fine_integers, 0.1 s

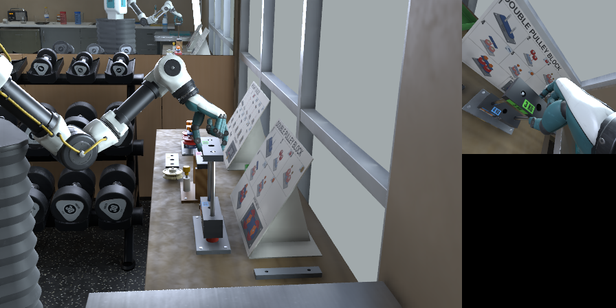R 553 -303 257, -11 -20 -97, 87 -49 0, 25, tips 15 19 124, 15 75 125, 6 45 62, -10 43 56, -22 42 51. Base. Camera -214 -1430 661, 57 77 -30, 81 -59 2
55310,-30336,25666,26023,15157,-2945,2535,1539,1937,12406,1509,7480,12525,617,4464,6249,-1006,4292,5575,-2184,4186,5088,0,0,0

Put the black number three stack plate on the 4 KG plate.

55386,-30389,25372,25938,15094,-3005,1021,1710,4939,11501,1895,4408,11598,618,4418,6273,-1019,4320,5556,-2145,4185,5087,3,4,-6
